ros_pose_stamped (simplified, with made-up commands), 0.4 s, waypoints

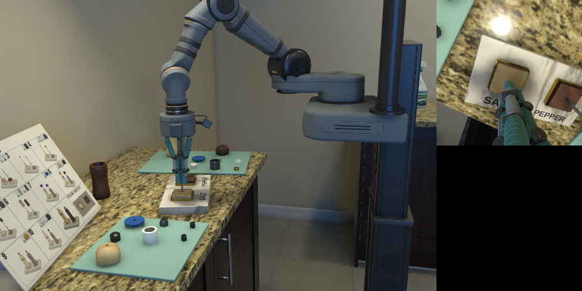R 497 243 83, 0 1 -100, 98 -20 0, 4. Base. Camera 35 1336 512, 29 -92 -27, -96 -29 -4
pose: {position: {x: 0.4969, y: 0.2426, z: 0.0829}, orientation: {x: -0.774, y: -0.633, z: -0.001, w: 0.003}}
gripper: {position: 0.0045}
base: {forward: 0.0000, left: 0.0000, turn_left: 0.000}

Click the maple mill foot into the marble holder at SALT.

pose: {position: {x: 0.4969, y: 0.2425, z: 0.0859}, orientation: {x: -0.774, y: -0.633, z: -0.001, w: 0.003}}
gripper: {position: 0.0001}
base: {forward: 0.0000, left: 0.0001, turn_left: 0.000}
